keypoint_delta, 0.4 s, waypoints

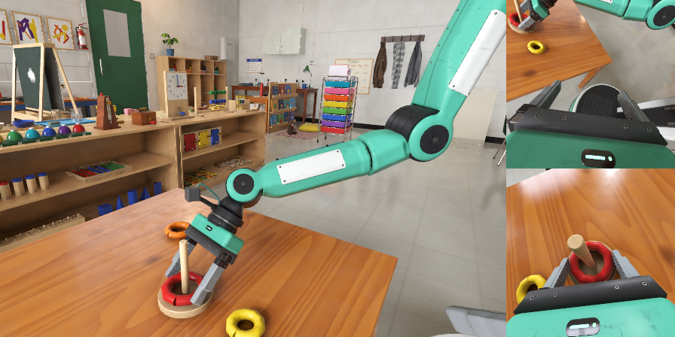R -116 365 447, -50 73 -47, -68 1 73, 81. L 243 179 216, -6 60 80, 93 -26 27, 110. Camera 931, 1 30 95, 100 -3 0

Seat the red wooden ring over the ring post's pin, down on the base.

R501500499514500483485502519 L500500500
